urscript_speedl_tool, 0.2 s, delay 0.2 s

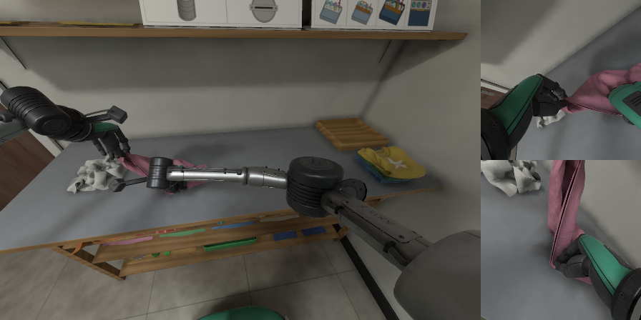R -229 467 348, -1 100 2, -34 -3 94, 0, tips 13 42 124, 21 46 124, 5 52 125, -13 47 122, -28 48 109. L -345 319 360, -1 100 3, 25 3 -97, 0, tips 16 -50 123, 25 -60 126, 3 -50 123, -12 -51 122, -28 -52 109. Base. Head -9 34. Camera 1283, 1 68 74, 100 -2 0

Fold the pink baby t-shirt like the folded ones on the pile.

speedl(in_tool([-0.007, 0.002, -0.026, -0.02, 0.04, -0.04]), a=5) # right
rq_move(255) # right
set_thumb([0.000, 0.000, 0.000]) # right
set_index([0.000, 0.000, 0.000]) # right
set_middle([0.000, 0.000, 0.000]) # right
set_ring([0.000, 0.000, 0.000]) # right
set_little([0.000, 0.000, 0.000]) # right
speedl(in_tool([0.002, 0.000, 0.001, 0.00, 0.00, 0.07]), a=5) # left
rq_move(255) # left
set_thumb([0.000, 0.000, 0.000]) # left
set_index([0.000, 0.000, 0.000]) # left
set_middle([0.000, 0.000, 0.000]) # left
set_ring([0.000, 0.000, 0.000]) # left
set_little([0.000, 0.000, 0.000]) # left
set_base([0.000, 0.000, 0.00])
set_head([0.00, 0.00])
